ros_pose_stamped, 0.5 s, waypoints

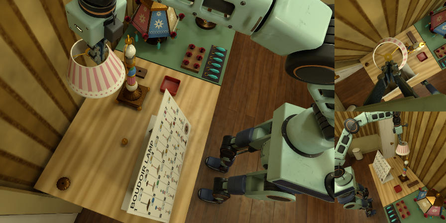R 687 70 479, 22 -8 -97, -32 -95 0, 1. Base. Camera 457 373 929, 3 -43 -90, -95 -30 11
pose: {position: {x: 0.6872, y: 0.0695, z: 0.4790}, orientation: {x: 0.980, y: -0.160, z: 0.117, w: 0.021}}
gripper: {position: 0.0009}
base: {forward: 0.0000, left: 0.0000, turn_left: 0.000}

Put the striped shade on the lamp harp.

pose: {position: {x: 0.6623, y: -0.0238, z: 0.5387}, orientation: {x: 0.968, y: -0.227, z: 0.108, w: 0.028}}
gripper: {position: 0.0000}
